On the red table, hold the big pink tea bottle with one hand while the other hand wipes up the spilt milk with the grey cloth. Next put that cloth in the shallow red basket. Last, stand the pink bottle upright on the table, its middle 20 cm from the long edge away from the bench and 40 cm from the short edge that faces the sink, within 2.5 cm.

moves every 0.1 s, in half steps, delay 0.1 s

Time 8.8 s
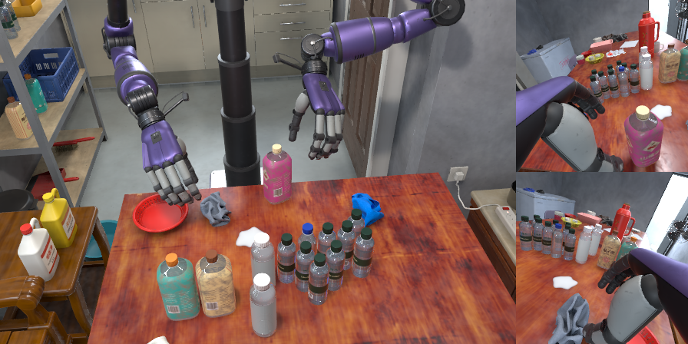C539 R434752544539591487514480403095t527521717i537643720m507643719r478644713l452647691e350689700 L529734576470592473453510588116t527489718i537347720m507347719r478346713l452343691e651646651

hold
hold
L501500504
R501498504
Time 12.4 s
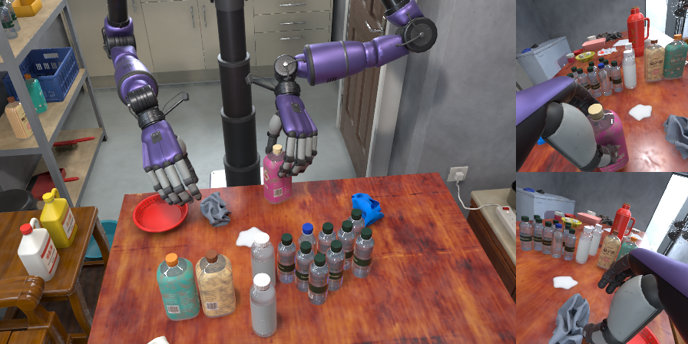C539 R434752544539591487514480403095t527521717i537643720m507643719r478644713l452647691e350689700 L505747564470591473453511587068t526464717i536370719m507371719r479375713l452371691e628664639

hold
hold
L499492502
L499480502
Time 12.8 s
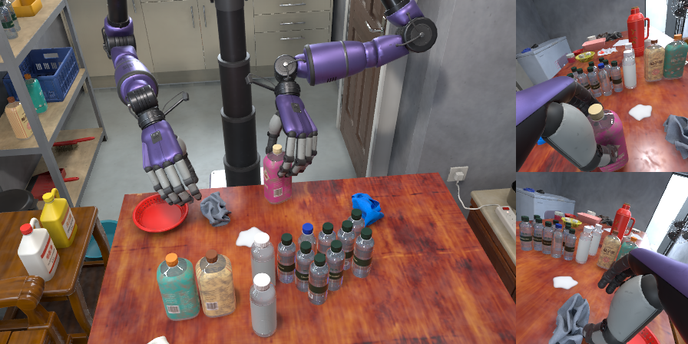C539 R434752544539591487514480403095t527521717i537643720m507643719r478644713l452647691e350689700 L505747564470591473453511587067t526464717i537371719m507371719r479377713l451374691e628664639

R499496502 L501464503
L504454501
L517448495e517474476
R501498504 L532450488500498500500e530464477
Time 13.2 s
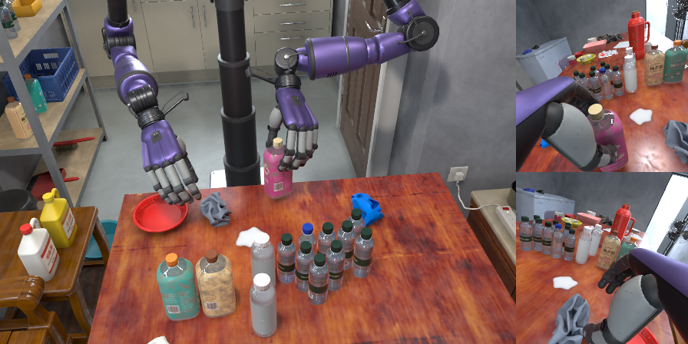C539 R434751544539591487514480403095t527521717i537643720m507643719r478644713l452647691e350689700 L506739564470591473452511587067t526464717i537371719m507371719r479378713l451374691e629663639

L555458477e543454486
L574470471502496501500e556446497
L589476466500496500500e563438503
L594480462500496500500e563434508
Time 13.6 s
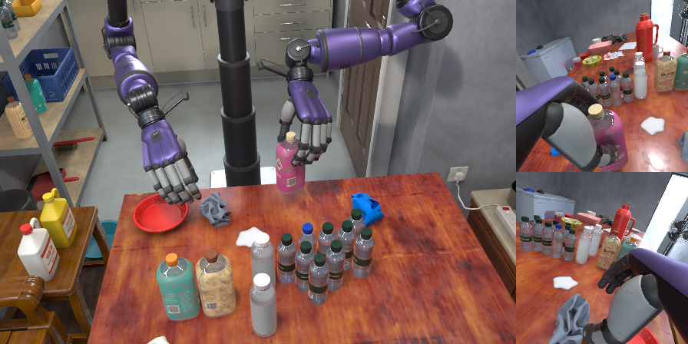C539 R434751545539591487514480403095t527521717i537643720m507643719r478644713l452647691e350689701 L519731558471592472450510586067t526464717i537371719m507371719r479378713l451374691e638655638

L596480462498494499500e561434509
L597478460498494499500e554434509
R499498502 L596480462498494499500e549436511
L596482462498494499500e543440511
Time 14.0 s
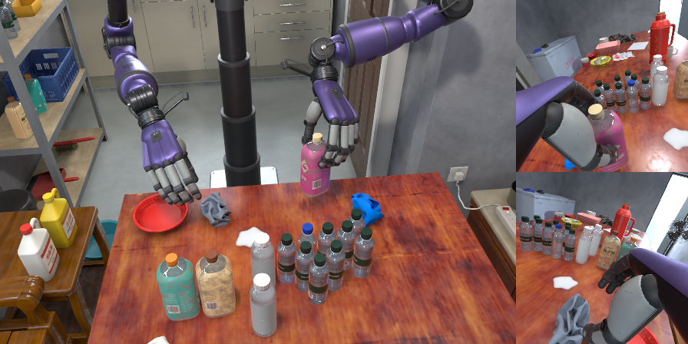C539 R434751545539591487514480403095t527521717i537643720m507643719r478644713l452647691e350688701 L539727550471592472448509585067t526464717i537371719m507371719r479378713l451374691e652640642

L585482469499494497500e533450508
L571484474499494497500e522464504
L549488481e511478498
L531494490e503490492
